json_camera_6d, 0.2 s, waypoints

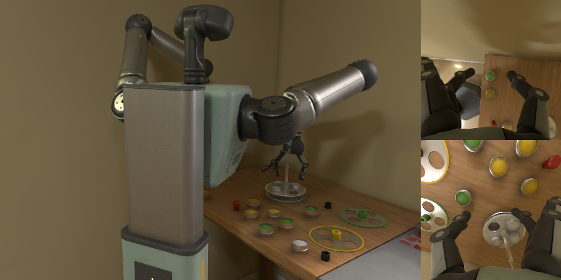R 310 136 1363, -7 99 13, -90 -12 41, 76, tips 0 -47 145, 23 99 132, 0 46 147, -23 102 130. L -112 -60 1548, -30 76 58, 81 -12 57, 59, tips 0 40 145, 23 -101 131, 0 -38 147, -23 -102 129. Base. Camera 582, 1 -98 -22
{"right": {"position": [0.310, 0.136, 1.363], "rotation": [-0.425, 0.089, -0.901, -0.902, -0.119, 0.414], "gripper": 0.076, "thumb": [0.000, -0.047, 0.145], "index": [0.023, 0.099, 0.132], "middle": [0.000, 0.046, 0.147], "ring": [-0.023, 0.102, 0.130]}, "left": {"position": [-0.112, -0.060, 1.548], "rotation": [-0.501, -0.645, 0.577, 0.811, -0.116, 0.574], "gripper": 0.059, "thumb": [0.000, 0.040, 0.145], "index": [0.023, -0.101, 0.131], "middle": [0.000, -0.038, 0.147], "ring": [-0.023, -0.102, 0.129]}, "base": [0.000, 0.000, 0.000]}

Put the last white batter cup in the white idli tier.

{"right": {"position": [0.298, 0.154, 1.315], "rotation": [-0.497, 0.009, -0.868, -0.861, -0.128, 0.492], "gripper": 0.077, "thumb": [0.000, -0.048, 0.145], "index": [0.023, 0.103, 0.128], "middle": [0.000, 0.046, 0.147], "ring": [-0.023, 0.102, 0.129]}, "left": {"position": [-0.112, -0.060, 1.548], "rotation": [-0.501, -0.645, 0.577, 0.811, -0.116, 0.574], "gripper": 0.060, "thumb": [0.000, 0.040, 0.146], "index": [0.023, -0.104, 0.128], "middle": [0.000, -0.038, 0.147], "ring": [-0.023, -0.102, 0.129]}, "base": [0.000, 0.000, 0.000]}
